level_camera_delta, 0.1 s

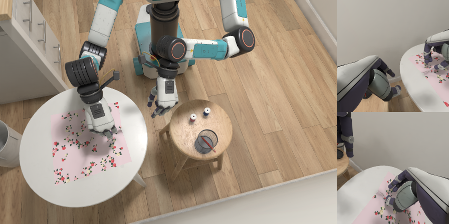R -171 709 245, 0 100 0, 33 0 -94, 20, tips 15 30 122, 24 65 123, 6 65 123, -9 32 79, -18 32 70. L -34 696 307, -43 89 -15, -33 0 94, 12, tips 15 -26 122, 15 -69 123, 6 -36 87, -9 -31 78, -18 -32 70. Camera 1387, 3 92 40, 100 -3 0

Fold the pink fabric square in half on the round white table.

R469503491500501500505t500497500i500503500m500502500r500500500l500500501 L500500500500500500499t500499500i500501500m500500499r500500500l501500500
